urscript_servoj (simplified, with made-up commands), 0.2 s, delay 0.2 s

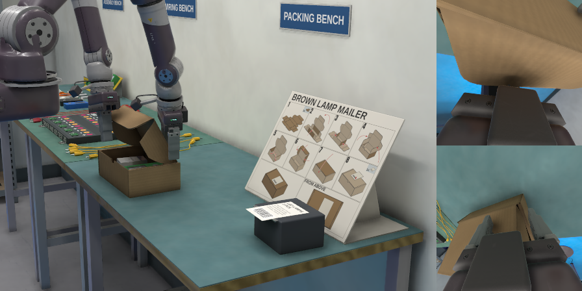R joints -7 38 37 87 54 14 -26, 462 -94 118, 13 21 -97, -30 -92 -24, 78. L joints -17 19 56 94 58 17 -37, 340 46 134, -4 -24 -97, 4 -97 24, 0. Torso joints 828. Base. Camera -366 -1501 546, 56 79 -25, 82 -57 0
right: servoj([-0.1255, 0.6672, 0.6516, 1.5160, 0.9356, 0.2474, -0.4568])
right: rq_move(43)
left: servoj([-0.2995, 0.3306, 0.9724, 1.6434, 1.0101, 0.2926, -0.6531])
left: rq_move(255)
set_torso([0.828])
set_base([0.000, 0.000, 0.0000])

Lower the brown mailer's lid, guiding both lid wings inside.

right: servoj([-0.1266, 0.6709, 0.6473, 1.5177, 0.9299, 0.2474, -0.4531])
left: servoj([-0.2701, 0.4914, 0.9059, 1.5294, 0.9521, 0.3059, -0.6214])
left: rq_move(254)
set_base([0.000, 0.000, -0.0002])
